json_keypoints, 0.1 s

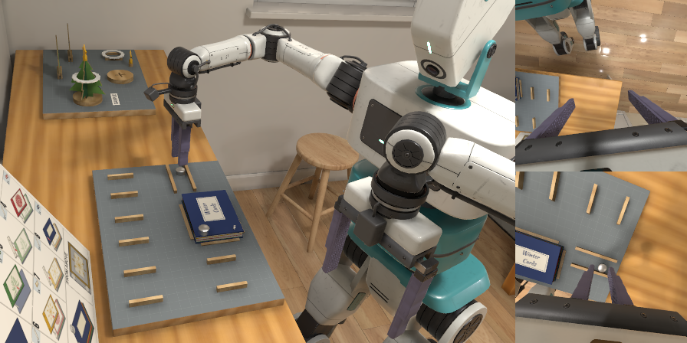R 338 -501 80, 0 0 -100, -9 -100 0, 33. L 401 183 260, 0 0 -100, 0 100 0, 128. Base. Camera 872 478 792, -53 -65 -55, -82 56 12
{"right": {"points": [338.0, -500.9, 199.8, 340.6, -474.1, 79.9, 335.9, -527.1, 79.7]}, "left": {"points": [400.3, 182.9, 379.6, 400.5, 256.8, 259.5, 400.6, 108.8, 259.6]}, "base": [0.0, 0.0, 0.000]}

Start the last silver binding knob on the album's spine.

{"right": {"points": [337.5, -504.6, 199.8, 338.9, -478.6, 79.7, 335.7, -531.6, 79.9]}, "left": {"points": [400.2, 182.8, 379.6, 400.4, 256.8, 259.6, 400.4, 108.8, 259.6]}}
